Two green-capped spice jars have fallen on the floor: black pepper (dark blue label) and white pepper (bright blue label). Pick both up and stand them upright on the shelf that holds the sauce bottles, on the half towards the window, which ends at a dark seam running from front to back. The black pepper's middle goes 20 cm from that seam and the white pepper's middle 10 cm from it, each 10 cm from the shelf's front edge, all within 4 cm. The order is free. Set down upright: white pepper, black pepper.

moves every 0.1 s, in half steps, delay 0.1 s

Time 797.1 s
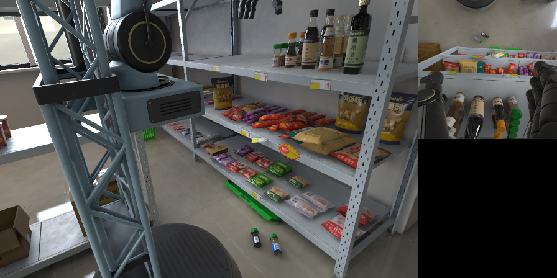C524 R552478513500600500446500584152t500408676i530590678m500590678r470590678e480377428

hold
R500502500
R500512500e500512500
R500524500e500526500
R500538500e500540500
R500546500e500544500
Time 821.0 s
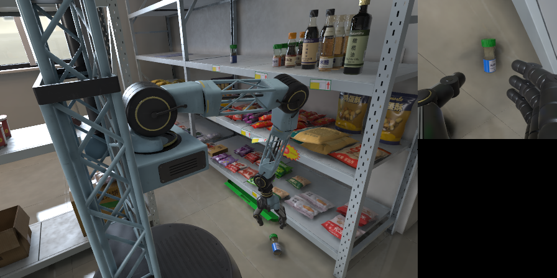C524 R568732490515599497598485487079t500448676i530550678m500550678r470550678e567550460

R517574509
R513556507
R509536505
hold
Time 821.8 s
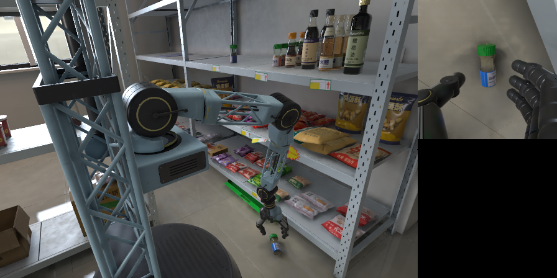C524 R571748491515599498598485487079t500448676i530550678m500550678r470550678e563567462

R517578489500484500500t500505500i500495500m500495500r500495500
R515594491500486500500t500505500i500495500e468588505
R515576496502492499500t500505500i500495500m500495500r500495500e471576502
R509558498t500505500i500495500m500495500r500495500e476560501
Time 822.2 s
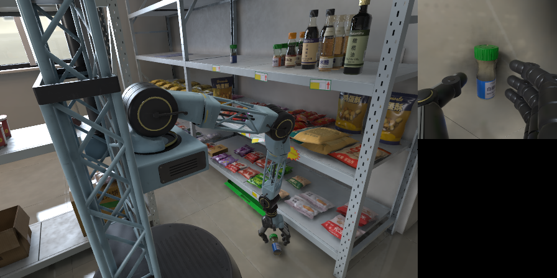C524 R574763489515599499599485495070t500452676i530545678m500546678r470546678e557582464

R507542499t500505500i500495500m500495500r500495500e480542500
R506520501t500505500i500495500m500495500r500495500e490526500
Rt500505500i500495500m500495500r500494500e497510500
R501506502499498498500t500505500i500495500m500495500r500494500
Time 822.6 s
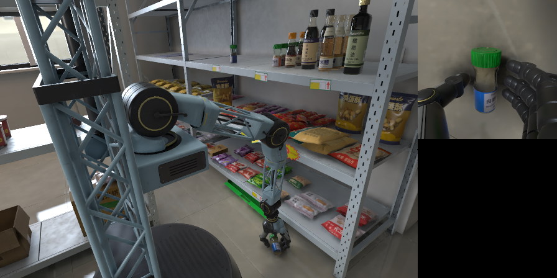C524 R575768489515599500599485495060t500457676i530540678m500540678r470540679e555587465

Ri500495500m500495500r500494500
R503506500t500505501i500495500m500494500r500494500
Rt500505501i500495500m500494500r500494500
Rt500505500i500495500m500494500r500494500
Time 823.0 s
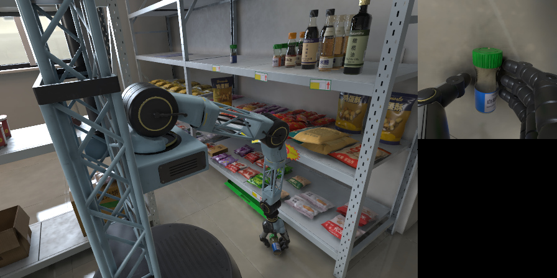C524 R575768489514599500599486496051t500459676i530533678m500533678r470532679e555587465

Rt500506500i500495500m500494500r500494500
Ri500495500m500494500r500494500
Ri500495500m500494500r500494500
Ri500495500m500494500r500494500
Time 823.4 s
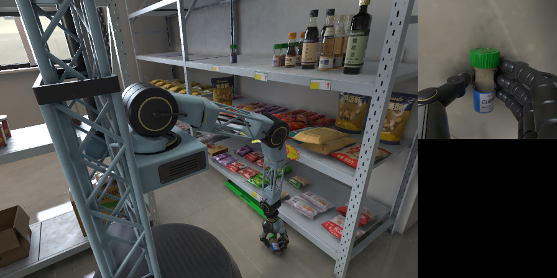C524 R575768489514599500599486496044t500460676i530528678m500527678r470526679e555587465

Rt500501500i500495500m500494500r500494500
Ri500495500m500494500r500493500
Ri500495500m500494500r500499499
Ri500495500m500494500
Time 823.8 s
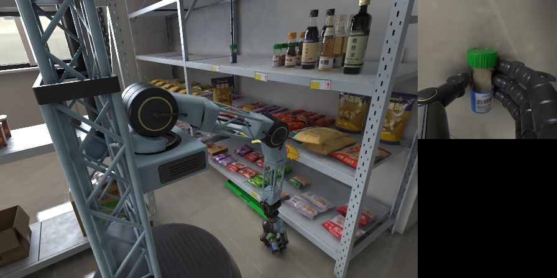C524 R575768489514599500599486496038t500459676i530522678m500520678r470521679e555587465

Rt500501500i500495500m500499500
Ri500499500m500498500r500499500
Rt500510498i500497499m500494498r500495499
Rt500518496i500493497m500490496r500491497
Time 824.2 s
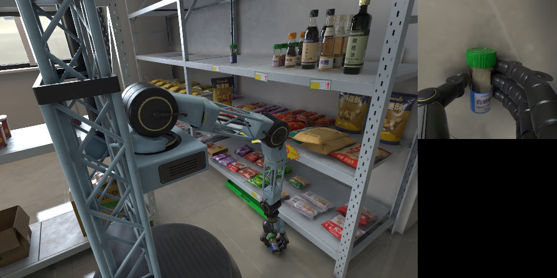C524 R575768489514599500599486496037t500458676i530520679m500518679r470521678e555587465

R502502499t500523494i500490496m500488495r500489496
R500482497r500491497
R495456496r500491497
R489420496e544422476
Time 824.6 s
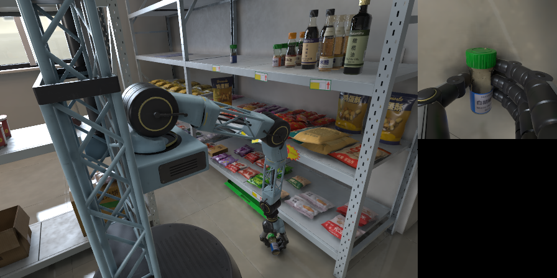C524 R575766489515599499599485496033t500460676i530518678m500517678r470519677e555586465

R484396492r500490497
R482382494
R476382498
R472384504500502503500e524394492
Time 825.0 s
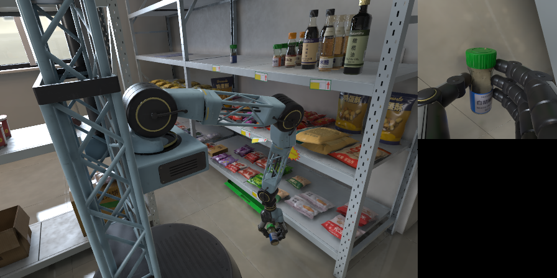C524 R571742488516599500599484496033t500460676i530518678m500517678r470519678e566562458

R472386509500504500500e518396491
R469388516502506499500e515402486
R466390524503506498500
R465392530505508494500
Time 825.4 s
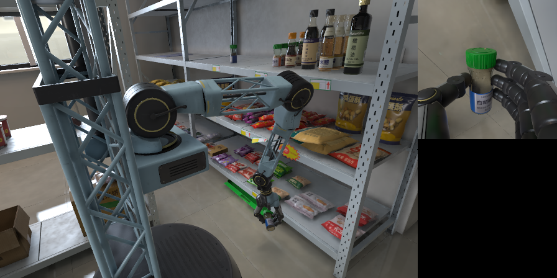C524 R566722491518598501598483493033t500460676i530518678m500517678r470519678e570547455

R463396534508512491500
R461398541511514489500
R459400545513514487500e502444483
R458402548515514486500e501456484
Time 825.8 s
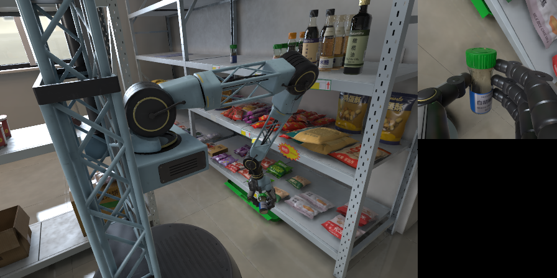C524 R558700499525597506596476484033t500460676i530518678m500517678r470519678e571531452

R460402546518514484500
R461400548519514482500
R461402548521514484500
R463402550521514484500e491466507
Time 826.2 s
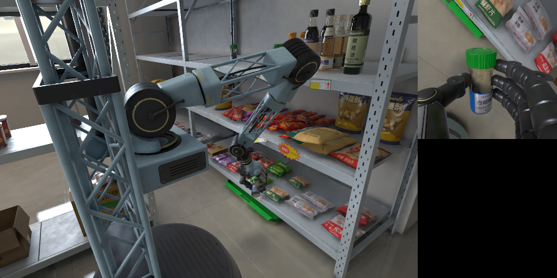C524 R551679508537592515590469471033t500460676i530518678m500517678r470519678e570521450

R461402548521514484500e489470511
R463402550522514483500
R464404551522514483500
R467404551522514483500
